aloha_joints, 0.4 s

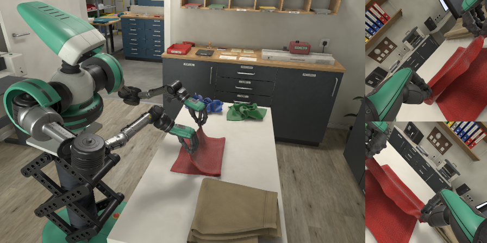R joints 87 21 -89 105 27 -72 71, 541 80 889, 27 2 -96, 91 33 26, 0, tips 14 38 125, 20 51 126, 4 54 126, -13 47 122, -28 49 109. L joints 7 46 8 124 41 -65 10, 517 316 886, 27 1 -96, -95 18 -26, 0, tips 13 -43 124, 21 -45 124, 3 -53 126, -13 -47 122, -28 -49 109. Torso joints 206. Base. Camera 801 -826 1520, -28 84 -47, 95 32 2
[0.120, 0.810, 0.144, 2.172, 0.720, -1.132, 0.168, 0.00, 0.013, -0.043, 0.124, 0.021, -0.045, 0.124, 0.003, -0.053, 0.126, -0.013, -0.047, 0.122, -0.028, -0.049, 0.109, 1.521, 0.360, -1.556, 1.828, 0.476, -1.265, 1.247, 0.00, 0.014, 0.038, 0.125, 0.020, 0.051, 0.126, 0.004, 0.054, 0.126, -0.013, 0.047, 0.122, -0.028, 0.049, 0.109, 0.206, 0.000, 0.000, 0.000]

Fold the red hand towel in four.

[0.054, 0.795, 0.167, 2.196, 0.701, -1.106, 0.163, 0.00, 0.020, -0.076, 0.107, 0.019, -0.031, 0.116, 0.005, -0.041, 0.120, -0.013, -0.047, 0.122, -0.028, -0.049, 0.109, 1.496, 0.368, -1.571, 1.853, 0.443, -1.273, 1.270, 0.00, 0.019, 0.075, 0.107, 0.019, 0.032, 0.117, 0.005, 0.043, 0.121, -0.013, 0.047, 0.122, -0.028, 0.049, 0.109, 0.206, 0.000, 0.000, 0.000]
